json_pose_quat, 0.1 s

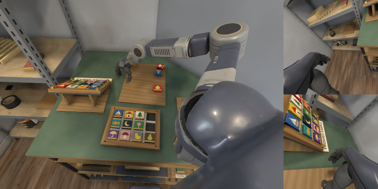R 571 -367 88, -1 2 -100, 99 16 -1, 56, tips 15 11 125, 24 82 126, 6 82 126, -10 41 66, -21 39 60. L 373 341 204, 0 0 -100, -100 0 0, 96, tips 15 12 123, 21 -106 124, 4 -106 125, -13 -107 122, -28 -104 102. Base. Head -43 49. Camera 90 -53 590, 48 -45 -76, -68 -73 0
{"right": {"position": [0.571, -0.367, 0.088], "rotation": [0.009, -0.650, -0.760, -0.002], "gripper": 0.056, "thumb": [0.015, 0.011, 0.125], "index": [0.024, 0.082, 0.126], "middle": [0.006, 0.082, 0.126], "ring": [-0.010, 0.041, 0.066], "little": [-0.021, 0.039, 0.060]}, "left": {"position": [0.373, 0.341, 0.204], "rotation": [0.001, 0.707, -0.707, 0.000], "gripper": 0.096, "thumb": [0.015, 0.012, 0.123], "index": [0.021, -0.106, 0.124], "middle": [0.004, -0.106, 0.125], "ring": [-0.013, -0.107, 0.122], "little": [-0.028, -0.104, 0.102]}, "base": [0.000, 0.000, 0.000], "head": [-0.747, 0.855]}

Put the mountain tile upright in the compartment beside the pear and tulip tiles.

{"right": {"position": [0.613, -0.416, 0.086], "rotation": [0.003, -0.729, -0.685, 0.000], "thumb": [0.016, 0.011, 0.125], "little": [-0.021, 0.040, 0.059]}, "left": {"rotation": [0.002, 0.707, -0.707, 0.000]}, "head": [-0.744, 0.855]}
